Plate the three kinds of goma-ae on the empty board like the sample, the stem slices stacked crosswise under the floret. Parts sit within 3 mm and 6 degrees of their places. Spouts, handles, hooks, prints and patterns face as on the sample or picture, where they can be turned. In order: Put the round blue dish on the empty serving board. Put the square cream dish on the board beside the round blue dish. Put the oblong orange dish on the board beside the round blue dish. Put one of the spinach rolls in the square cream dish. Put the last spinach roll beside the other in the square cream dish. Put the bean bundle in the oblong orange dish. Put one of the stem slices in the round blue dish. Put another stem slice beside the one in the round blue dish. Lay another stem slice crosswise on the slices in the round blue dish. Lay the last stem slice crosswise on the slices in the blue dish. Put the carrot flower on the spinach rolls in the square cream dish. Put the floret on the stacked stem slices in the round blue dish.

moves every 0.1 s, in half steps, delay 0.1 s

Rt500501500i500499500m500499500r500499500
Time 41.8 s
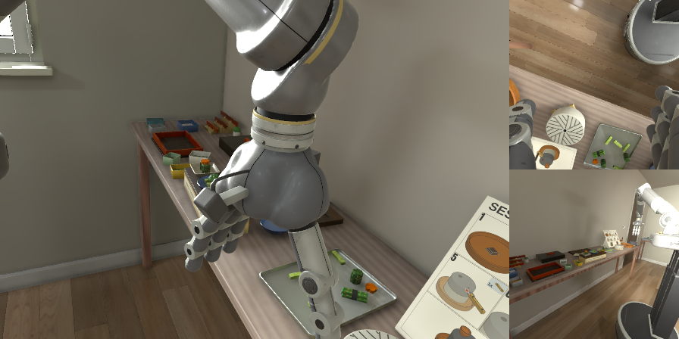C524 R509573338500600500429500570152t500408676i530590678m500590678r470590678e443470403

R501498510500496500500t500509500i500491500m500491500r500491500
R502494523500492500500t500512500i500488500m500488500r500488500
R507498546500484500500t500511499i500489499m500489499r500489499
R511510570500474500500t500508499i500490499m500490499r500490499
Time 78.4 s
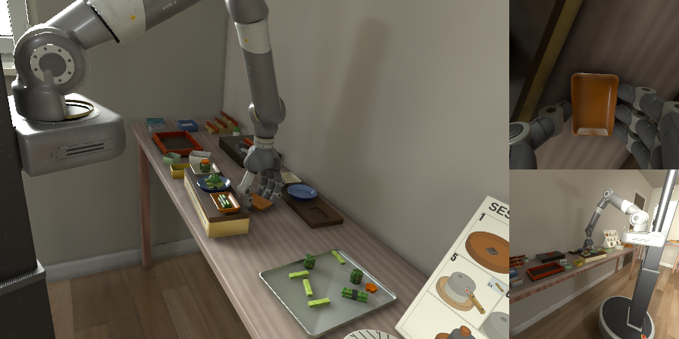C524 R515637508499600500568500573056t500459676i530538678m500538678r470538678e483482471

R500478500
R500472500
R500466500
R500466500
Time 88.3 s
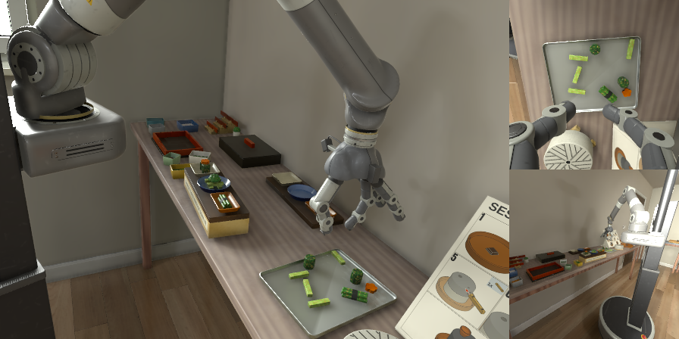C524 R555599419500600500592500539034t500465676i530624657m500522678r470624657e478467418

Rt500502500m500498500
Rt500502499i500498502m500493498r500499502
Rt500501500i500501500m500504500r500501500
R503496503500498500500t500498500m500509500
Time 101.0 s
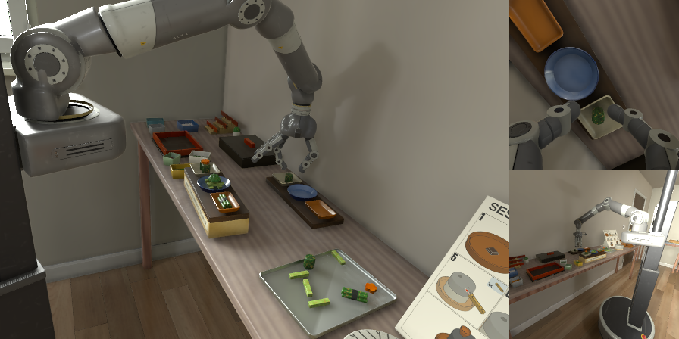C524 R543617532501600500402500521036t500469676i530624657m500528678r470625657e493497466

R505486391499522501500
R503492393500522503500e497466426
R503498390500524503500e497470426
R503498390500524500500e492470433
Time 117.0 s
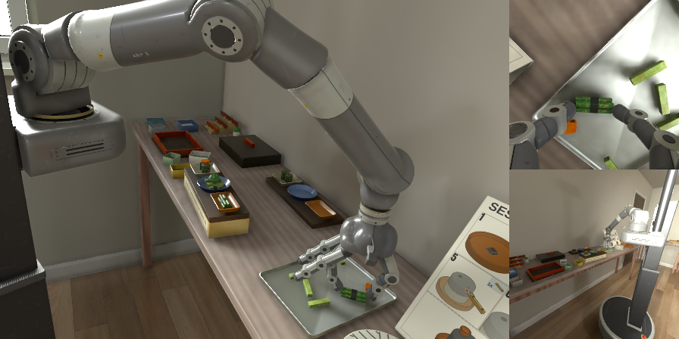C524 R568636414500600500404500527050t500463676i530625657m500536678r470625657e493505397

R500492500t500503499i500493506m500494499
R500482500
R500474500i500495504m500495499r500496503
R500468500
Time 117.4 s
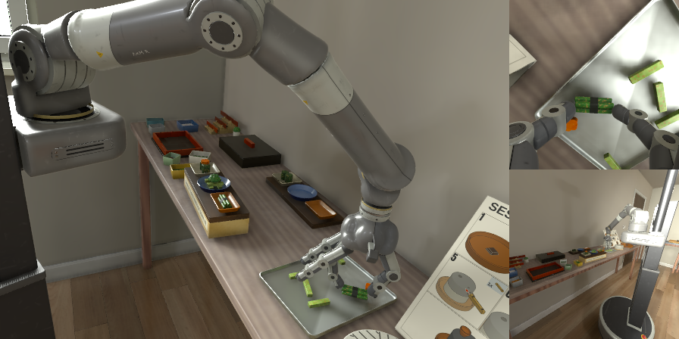C524 R568633414500600500404500527049t500463676i530618663m500535678r470618662e492503397

R499466501i500496503r500496503
R499472501
hold
hold
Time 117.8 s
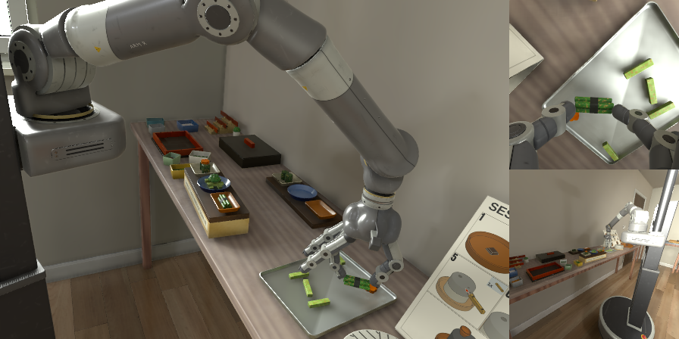C524 R568627414500600500404500527049t500463676i530614666m500535678r470615665e491499397

hold
R500488511500504500500
R498476527499508499500
R497468555499516499500
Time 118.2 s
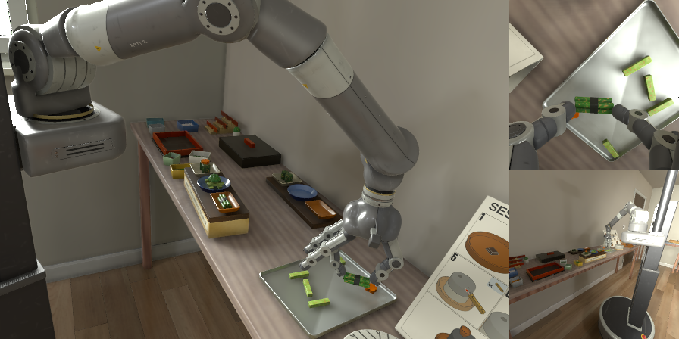C524 R568626416500600500404500530049t500463676i530614666m500535678r470614665e491498398

R493468583499524499500
R495470600497528497500
R492476609499530499500r500499501
R491480610499532499500e508480561
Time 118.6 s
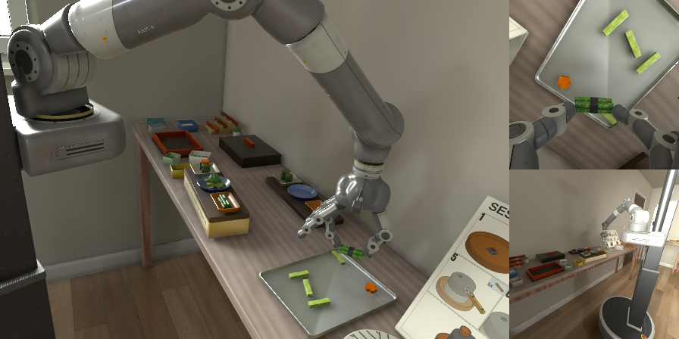C524 R567619434502600499412503547049t500463676i530614666m500535678r470614665e491491408

R492484609499534496500
R494490610499534496500
R492494612499534499500r500501499
R494496610499534499500
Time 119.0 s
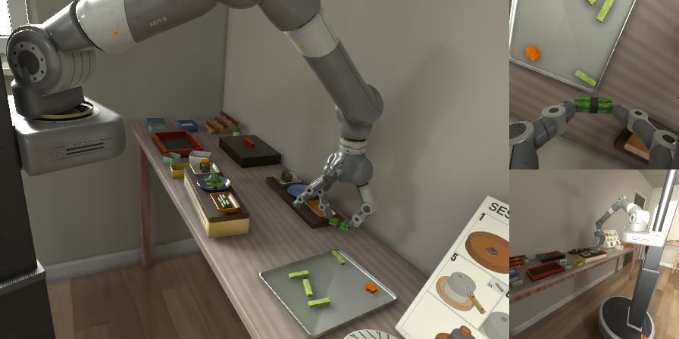C524 R565616458504600497427505568049t500463676i530614666m500535678r470614666e493487422

R494500610497532497500
R494504610497532497500r500499500
R494510610499532499500
R494516599499528499500
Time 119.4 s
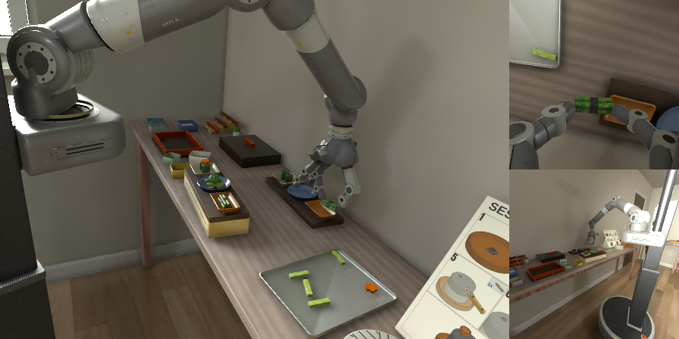C524 R564616483504600494446507584049t500463676i530614666m500535678r470613666e495488441

R494522585497522500500
R495522559499516499500
R498520532499508499500
R500512511
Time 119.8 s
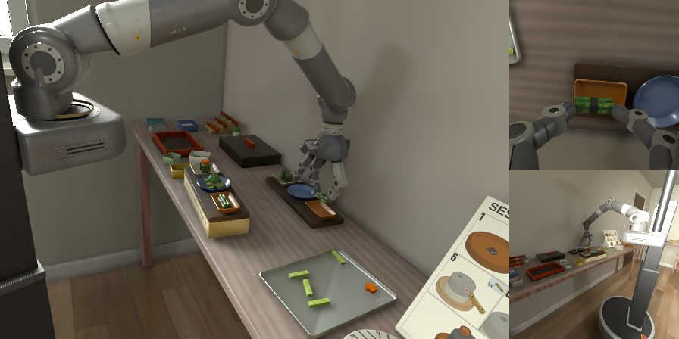C524 R563621499503600491460509591049t500463676i530614666m500535678r470613666e496495455

R500502503501500499500
hold
hold
R499512499
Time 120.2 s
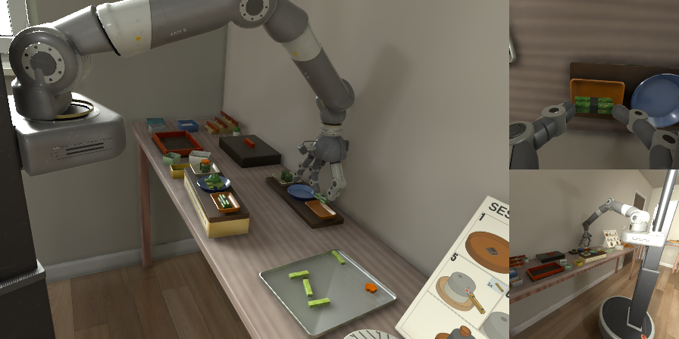C524 R563622500504600492461509591049t500463676i530614666m500535678r470613666e496496456

R500526500
R500530500
R500526500
R499520499
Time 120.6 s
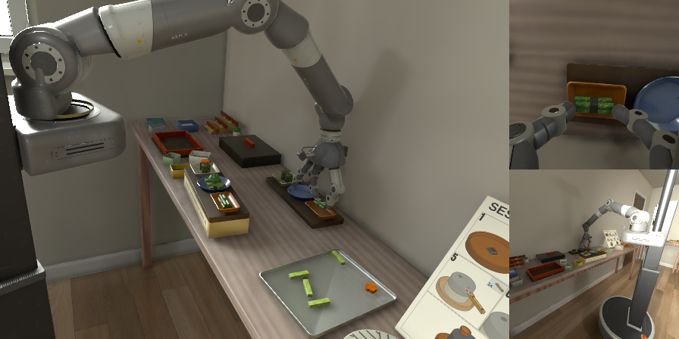C524 R563627500504600492460509591049t500463676i530614666m500535678r470613666e497499457

R499514499
R500508500
hold
hold
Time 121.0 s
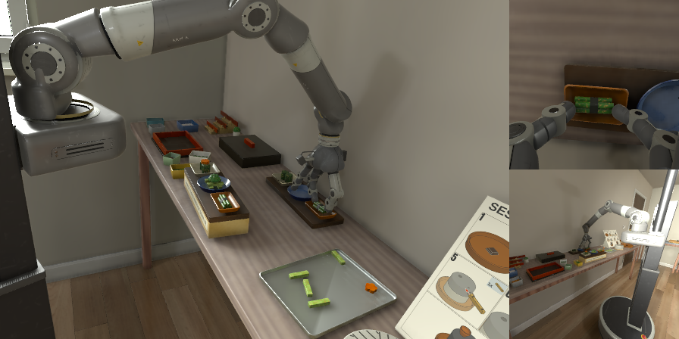C524 R563630500504600492460509591049t500463676i530614666m500535678r470613666e497501457

hold
R499498499513500502500
R499498496523500504500e512498437
R500498492518500502500
hold
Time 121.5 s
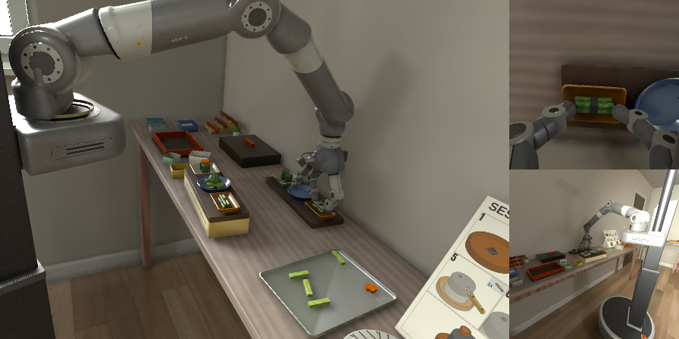C524 R563630500503600500460501592049t500463676i530614666m500535678r470613666e499501451

hold
hold
Rt500502500m500496499
R501498499t500501500m500499500
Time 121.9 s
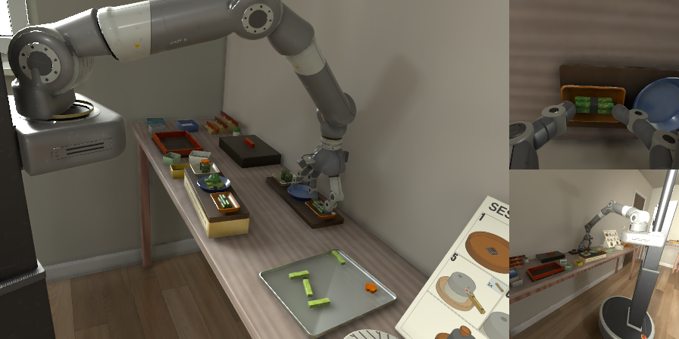C524 R563630499503600503460498592049t500463676i530614666m500535678r470613666e499501448

R499496501t500499500m500501500
R499494501t500498500m500502500
R500490500m500502500
R500482500
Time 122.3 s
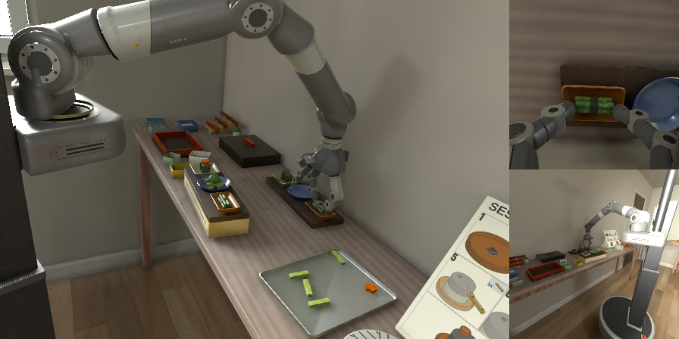C524 R563629499503600503460498592051t500462676i530614666m500536678r470613666e499500448

R500474500i500505496r500506496
R500470500i500508494r500509494
R500472500i500509493r500509493
R499476499i500507494r500506495
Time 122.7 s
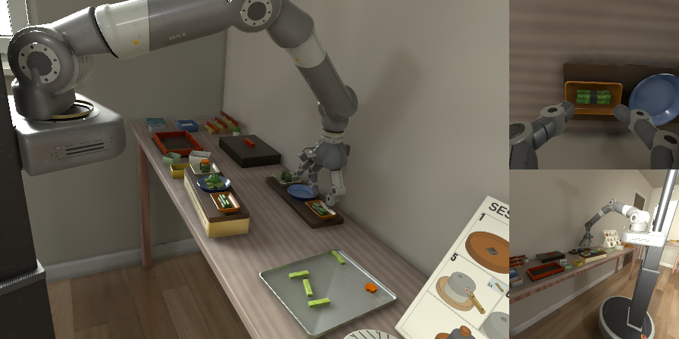C524 R563624499503600503460498592053t500461676i530617663m500537678r470618663e498497448

hold
R500496500r500505496
R500500500i500504497
hold
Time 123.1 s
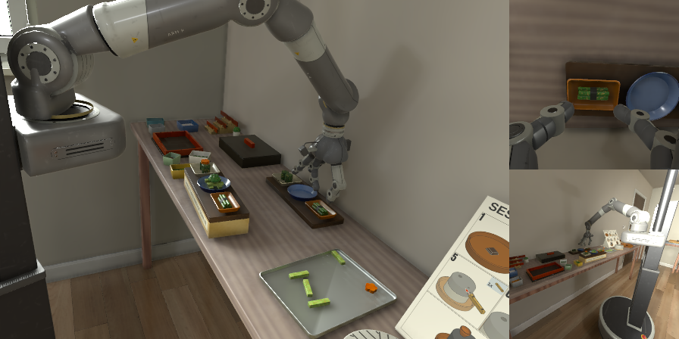C524 R562621499503600503460498592053t500461676i530621660m500537678r470621660e497495447

hold
Rt500492503m500508502
Rt500476505m500525504
Rt500458503m500540502
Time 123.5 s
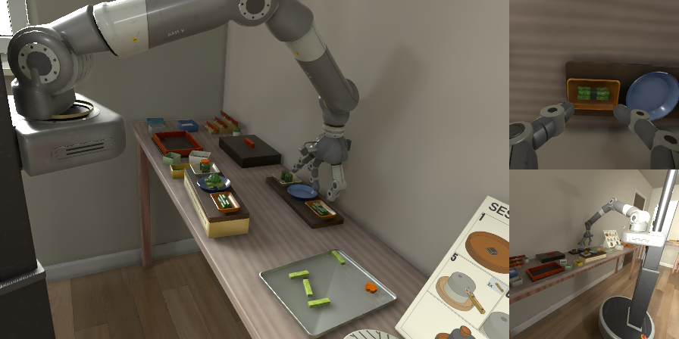C524 R562621499503600503460498592055t500460676i530625656m500538679r470625657e497495447

Rt500454498i500499501m500540499
Rt500468496m500531496
Rm500518496
Rt500490497
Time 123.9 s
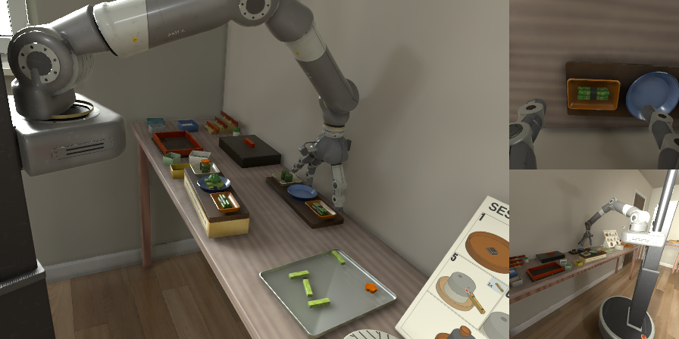C524 R563621499503600503460498592143t500416679i530625657m500582680r470625657e497495447

Rt500493498
Rt500501499m500496500
R499492493500504500500t500512499m500488500
R496484481500510500500m500488500
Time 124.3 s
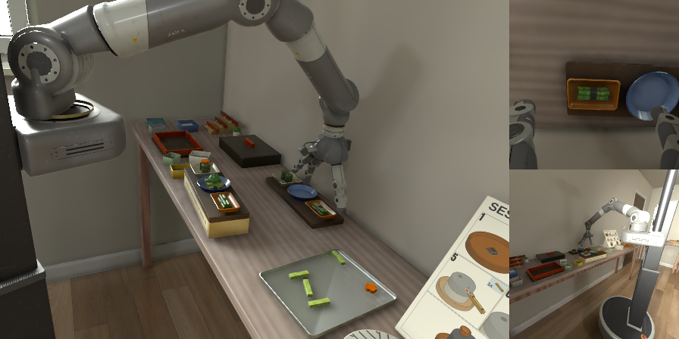C524 R563621499503600503460498592152t500407676i530624657m500589678r470625657e497495447

R491482464500520500500t500509499m500489500
R489484450499530501500t500508499m500489499
R486490442499534501500t500507500m500489500
R486492442499536501500t500507500m500489500
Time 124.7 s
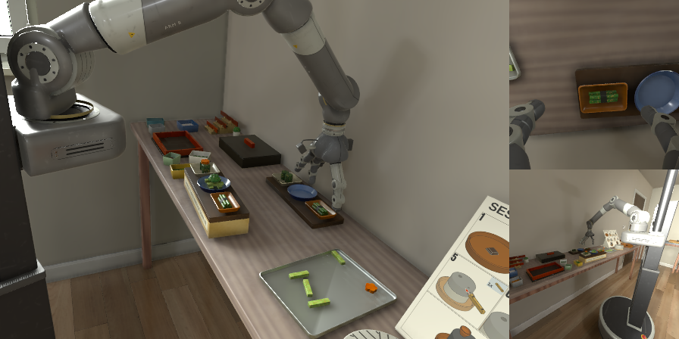C524 R561617492503600502474498597130t500421676i530624657m500574678r470625657e495489444

R485494440499538501500t500507500m500488500
R486496442500538500500t500507500m500488500
R488500443500536500500t500508500m500489500
R486502444500536503500t500508500m500488500
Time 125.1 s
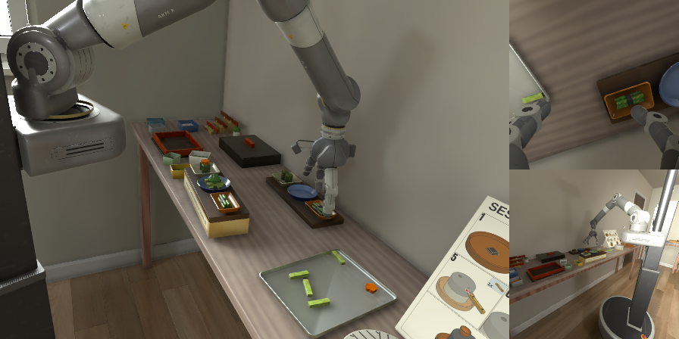C524 R558616479503600501503499600107t500429676i530624657m500560678r470625657e492483439

R486504444500538503500t500509499m500488497
R486506444499536501500t500509499m500488493
R488504446499536501500t500510500m500488487
R488504446500538500500t500510500m500488485
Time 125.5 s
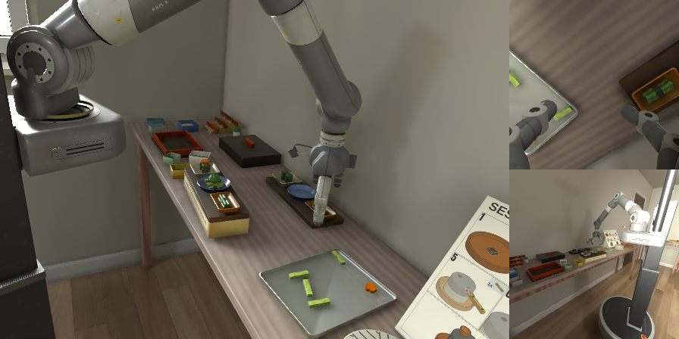C524 R555617467502600500531499595084t500438676i530624657m500545675r470625657e489479435

R488508446500536500500t500510500m500489488
R486508447500536503500t500509498m500490494
R489508447500538503500t500512491m500490498
R488508446500536500500t500512487m500488500e495496477
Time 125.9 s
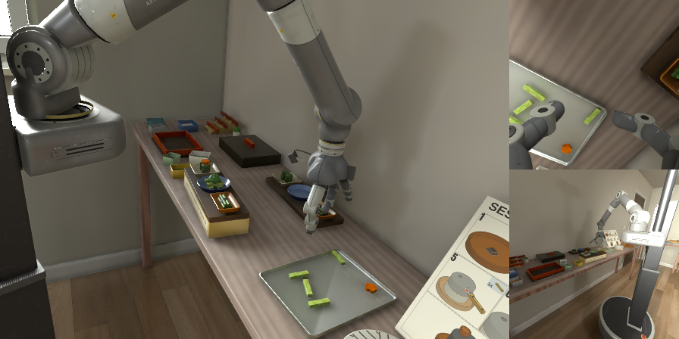C524 R552618455502600500556499583059t500448676i530624657m500531660r470625657e488477432

R486510444500536500500t500512484m500490500
R486510444500536500500t500511488m500495500
R486512447499538501500t500509494m500497500
R487514449500538503500t500507498m500498500
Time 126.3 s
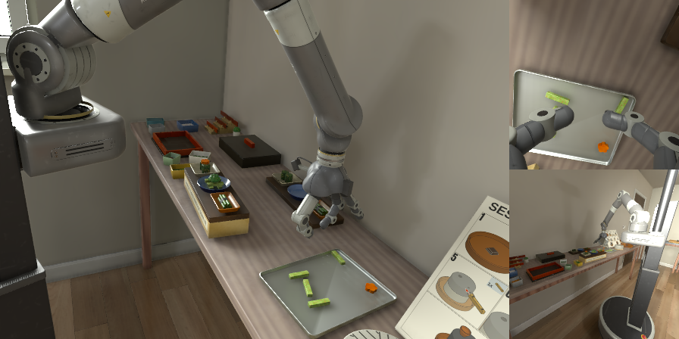C524 R549621443501600500577499563032t500464660i530624657m500520660r470625657e487476427

R488516446501536501500t500506500
R486518442500536500500t500505501
R486520444500536500500t500507501
R488524446500536500500t500506500
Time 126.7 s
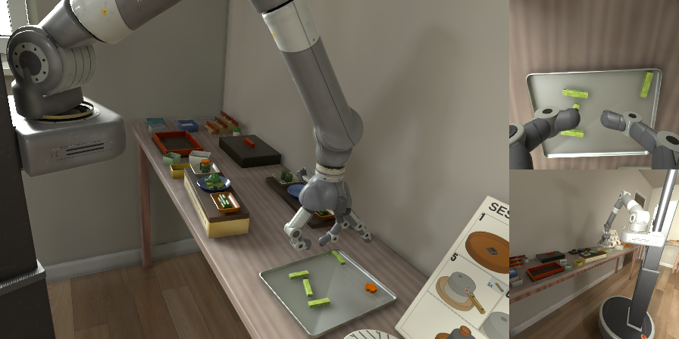C524 R546624431500600500592500539023t500472658i530624657m500518660r470625657e487476423

R489524447500534500500t500506500
R490524454500530500500t500500499
R493522469500520500500t500501499i500497503m500498499r500497503
R495518483500510500500t500503500i500501500m500501500r500499500
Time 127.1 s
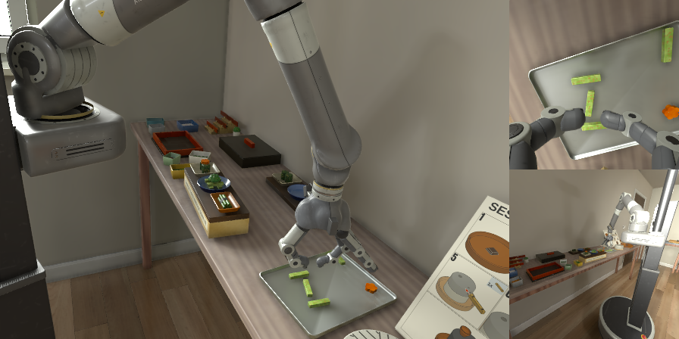C524 R544629419500600500599500514017t500477658i530624657m500518660r470625657e488479419

R497510494500504500500t500502500i500498501m500498499r500498501
Ri500498502r500497502
R500500500t500501500i500502498m500501500r500505496
Rr500505496
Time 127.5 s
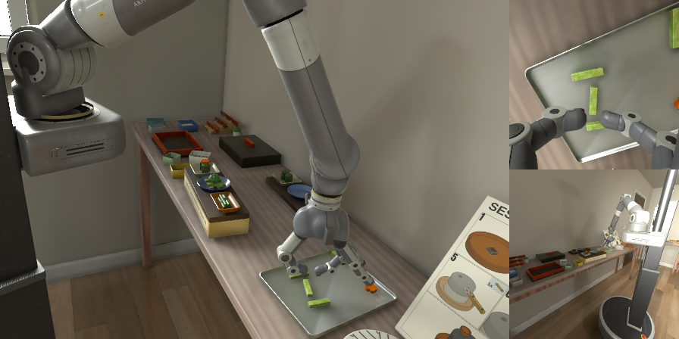C524 R543632417500600500600500509015t500479658i530621661m500517660r470619662e488481418

R500502500t500501500i500504496r500505496
R500514500i500503497r500505496
R500526500i500503497r500503497
R499532501i500504496
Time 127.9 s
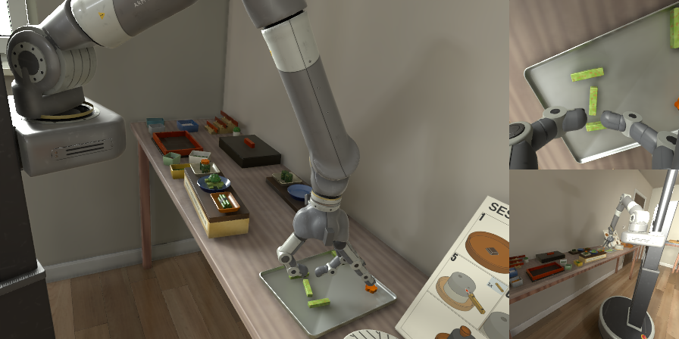C524 R543633417500600500600500509016t500479658i530622660m500518660r470623659e489482418

R499532501
R500524500r500503497
R500516500i500503497
hold
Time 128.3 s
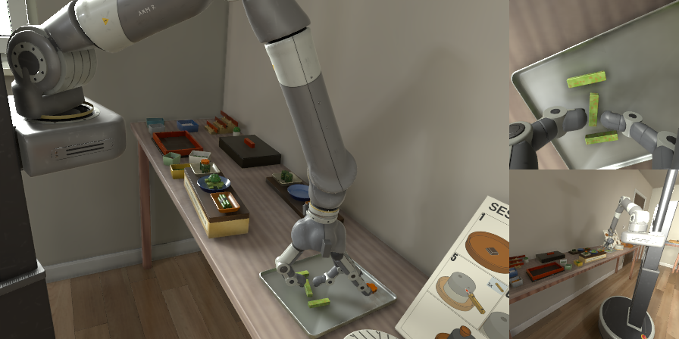C524 R543640417499600500600501509016t500479658i530622660m500518660r470622660e492486418

Rr500504496
Ri500503497
hold
Rt500504500i500504496m500496500r500503497
Rt500505500m500495500
hold
